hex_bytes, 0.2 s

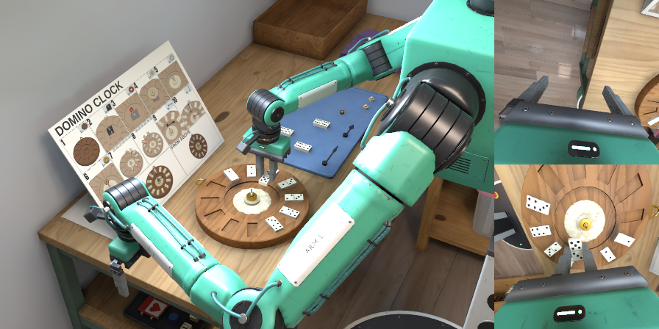R 30 1054 1230, 1 100 0, -88 1 48, 23. L -247 1034 894, 0 100 0, 49 0 87, 110. Base. Camera 1155, -1 64 77, 100 2 0

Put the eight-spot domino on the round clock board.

AB979782C804805566E1C800800800800800800000800800800
